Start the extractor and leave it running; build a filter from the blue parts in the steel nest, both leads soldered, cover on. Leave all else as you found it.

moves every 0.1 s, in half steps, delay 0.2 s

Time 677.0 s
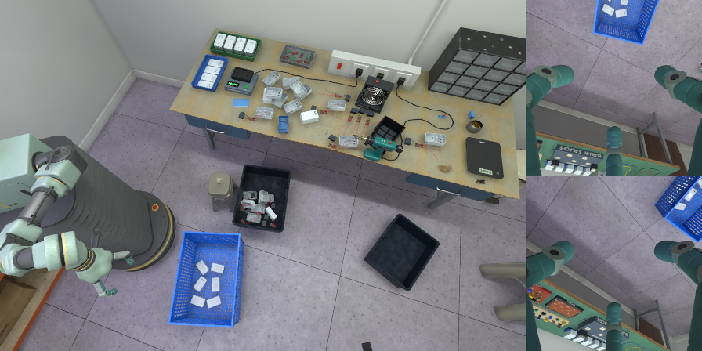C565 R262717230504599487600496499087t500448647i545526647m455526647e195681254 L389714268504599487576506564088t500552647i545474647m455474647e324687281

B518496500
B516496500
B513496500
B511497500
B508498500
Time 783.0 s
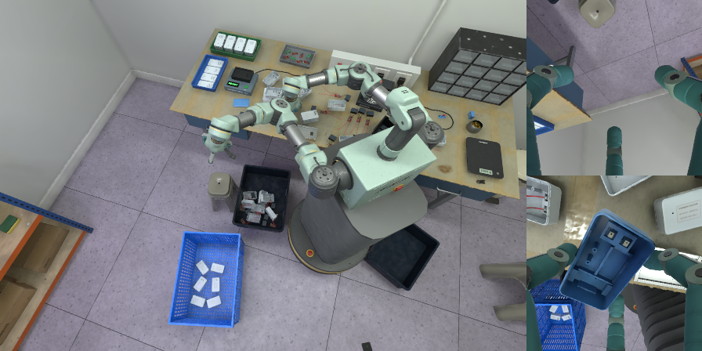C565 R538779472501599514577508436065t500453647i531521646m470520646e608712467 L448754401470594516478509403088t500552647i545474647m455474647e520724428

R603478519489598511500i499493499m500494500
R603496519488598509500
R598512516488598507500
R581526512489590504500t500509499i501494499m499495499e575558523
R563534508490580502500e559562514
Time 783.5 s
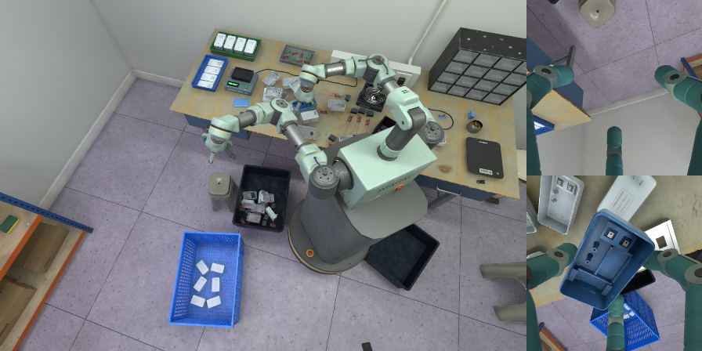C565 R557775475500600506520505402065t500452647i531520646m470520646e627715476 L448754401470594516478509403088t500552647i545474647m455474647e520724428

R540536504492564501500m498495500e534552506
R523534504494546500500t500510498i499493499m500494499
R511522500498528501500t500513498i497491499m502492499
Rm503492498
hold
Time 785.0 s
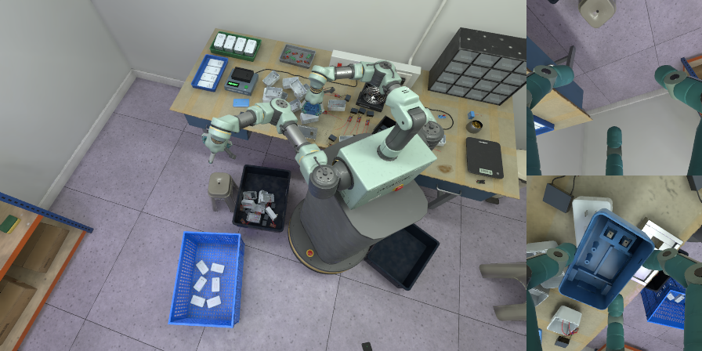C565 R565782477500600500475500403064t500452647i531520646m470519646e636725478 L448754401470594516478509403088t500552647i545474647m455474647e520724428

hold
Rt500513499i498491499m501492499
Rt500514498i497491498m502491498
Rm502491499
Ri497491498
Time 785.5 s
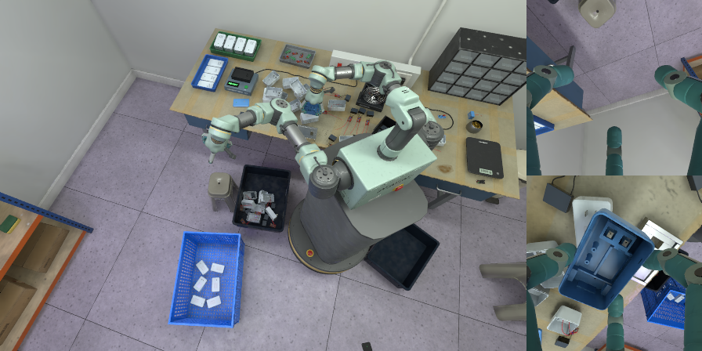C565 R565782477500600500475500403064t500452647i531520646m470519646e636725478 L448754401470594516478509403088t500552647i545474647m455474647e520724428

hold
hold
Ri499491499m501492499
hold
hold
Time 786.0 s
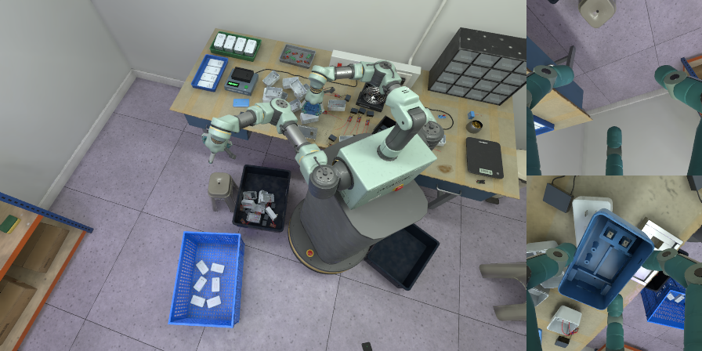C565 R565782477500600500475500403064t500452647i530519646m470519646e636725478 L448754401470594516478509403088t500552647i545474647m455474647e520724428

hold
Rt500513498i499492499m500493499
hold
R502502493
R498508484
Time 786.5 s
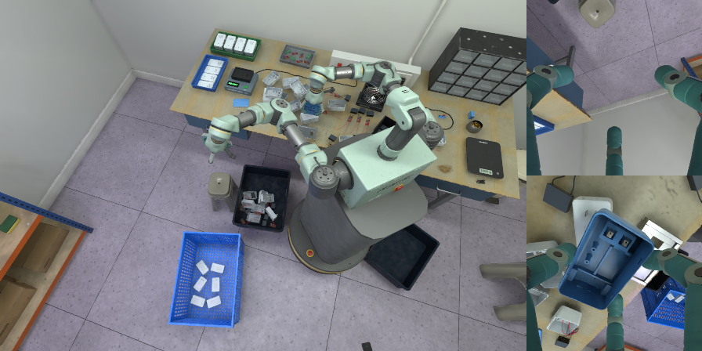C565 R565782477500600500475500403064t500452647i531519646m470519646e636725478 L448754401470594516478509403088t500552647i545474647m455474647e520724428

R494518468
R489528453503498501500
R486538439
R485544431
R484546429503498501500
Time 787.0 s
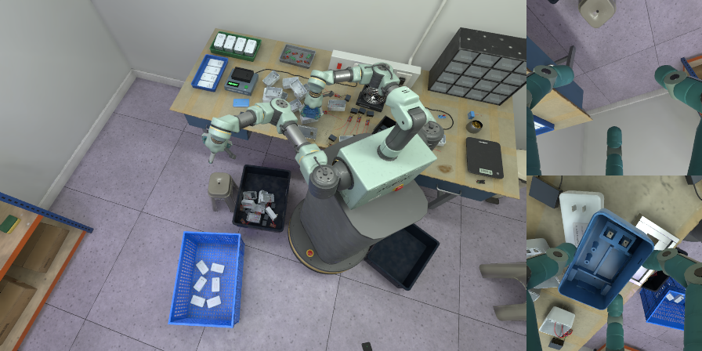C565 R564787471500600501476501403064t500452647i531520646m469519646e634728477 L448754401470594516478509403088t500552647i545474647m455474647e520724428

R485548431
R487546443503498501500
R491546454
R496542472
R498538484
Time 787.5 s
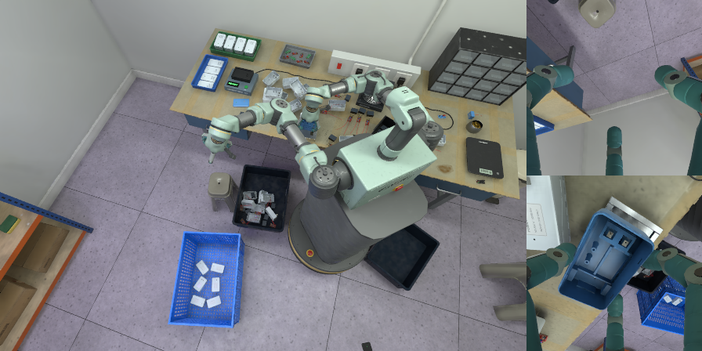C565 R560796458500600503477502403064t500452647i531520646m469519646e629736474 L448754401470594516478509403088t500552647i545474647m455474647e520724428

R500530494
R501524497
R504516499
R504510499
R504506499502500499500
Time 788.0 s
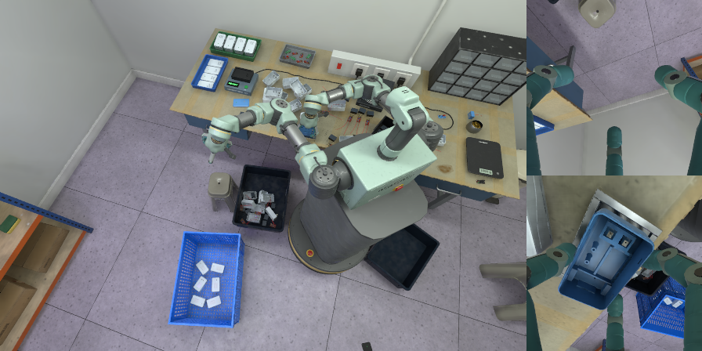C565 R560803456500600503477502403064t500452647i531520646m469519646e628740472 L448754401470594516478509403088t500552647i545474647m455474647e520724428

hold
hold
hold
hold
hold
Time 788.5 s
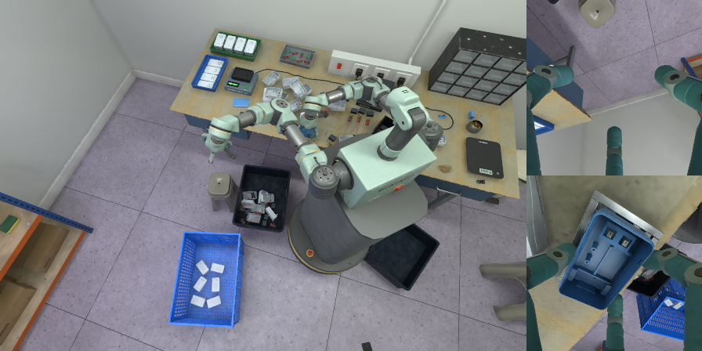C565 R560804456500600503477503403064t500452647i531520646m469519646e628741472 L448754401470594516478509403088t500552647i545474647m455474647e520724428

hold
hold
hold
hold
hold
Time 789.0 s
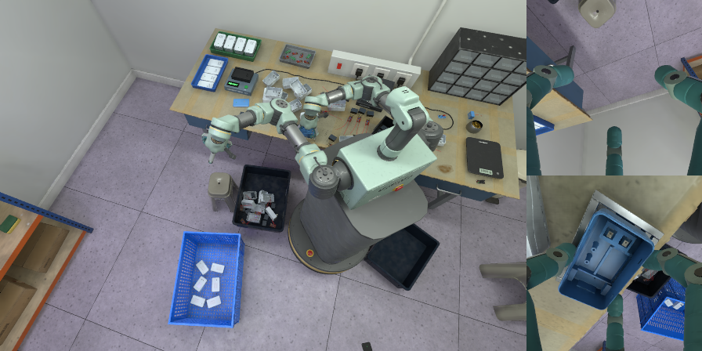C565 R560804456500600503477503403064t500452647i531520646m469519646e628741472 L448754401470594516478509403088t500552647i545474647m455474647e520724428

hold
Rt500509499i498495499m501496499
Rt500503500i500498500m500498500
Rt500499500i501500500m499500500
Rt500498500i502501500m498501500
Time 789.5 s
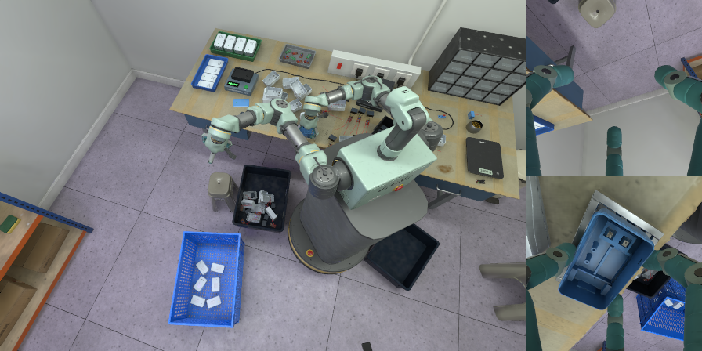C565 R560804456500600503477503403065t500451647i530520646m469519646e628741472 L448754401470594516478509403088t500552647i545474647m455474647e520724428

Rt500497500i504502500m496502500
Rt500496500i506503500m494503500
Rt500488500i517508501m483509501
Rt500491500i516507501m484508501
Rt500496500
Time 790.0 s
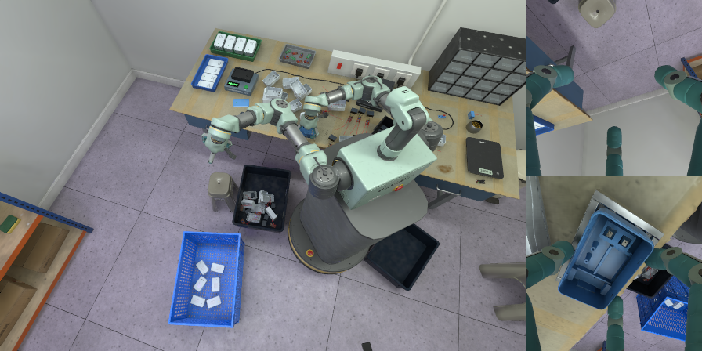C565 R560804456500600503477503403075t500447647i535522646m465522646e628741472 L448754401470594516478509403088t500552647i545474647m455474647e520724428

Rt500502500
hold
hold
hold
Ri501500500m499500500
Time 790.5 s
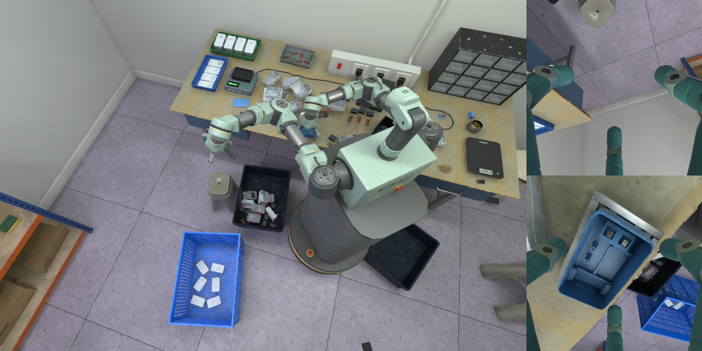C565 R560804456500600503477503403099t500441647i549529647m451529647e628741472 L448754401470594516478509403088t500552647i545474647m455474647e520724428

hold
hold
R502496499
R502490499
R502480499
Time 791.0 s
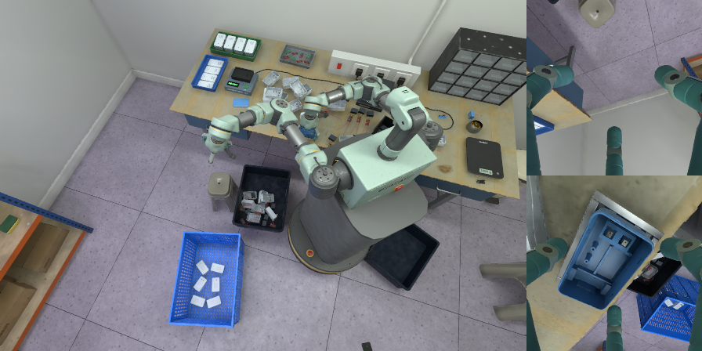C565 R560804456500600503477503403100t500442647i550529647m450529647e628741472 L448754401470594516478509403088t500552647i545474647m455474647e520724428

R506466500
R511450500
R520436501
R527430503
R527438503
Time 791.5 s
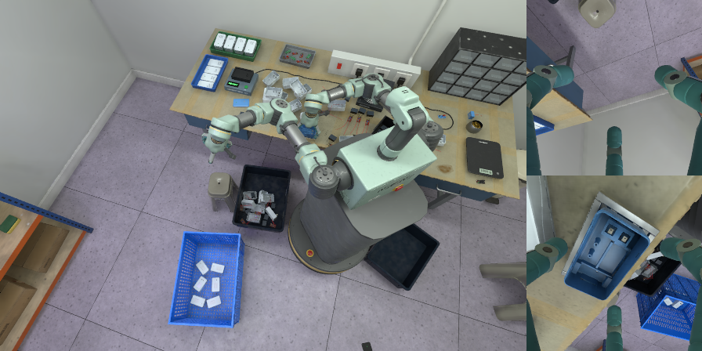C565 R560799457500600503477503403100t500442647i550529647m450529647e628738473 L448754401470594516478509403088t500552647i545474647m455474647e520724428

R525452503
hold
hold
R504494499
hold
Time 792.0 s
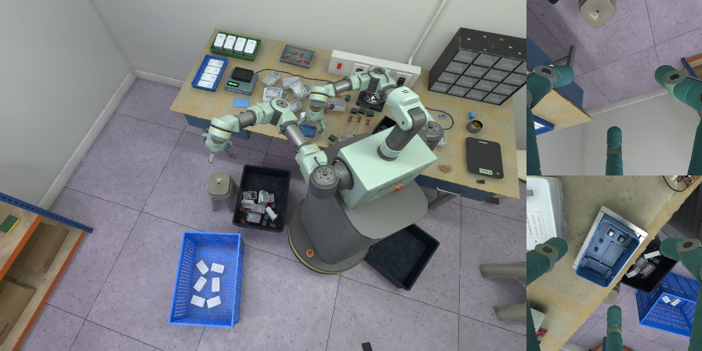C565 R564789457500600503477503403100t500442647i550529647m450529647e632731476 L448754401470594516478509403088t500552647i545474647m455474647e520724428

hold
hold
hold
hold
hold
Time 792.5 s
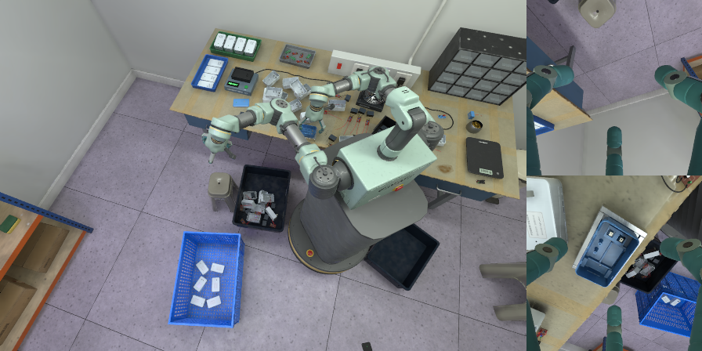C565 R565789457500600503477503403100t500442647i550529647m450529647e632731476 L448754401470594516478509403088t500552647i545474647m455474647e520724428

hold
hold
hold
hold
hold
